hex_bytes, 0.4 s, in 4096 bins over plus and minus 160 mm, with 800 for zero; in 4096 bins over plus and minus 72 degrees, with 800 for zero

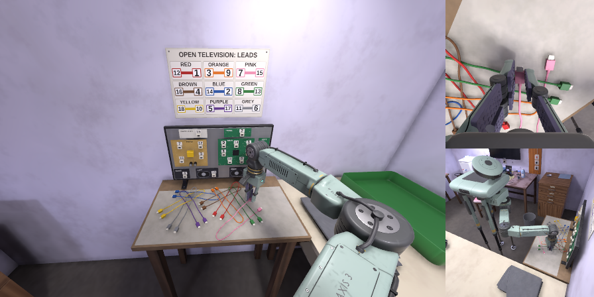R 134 516 517, -1 100 0, 65 1 -76, 13. Base. Head -3 27. Camera 565, 0 45 89, 100 0 0

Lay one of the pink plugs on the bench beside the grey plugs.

76F7AA6F97FF7FF76CFFF800800800800800
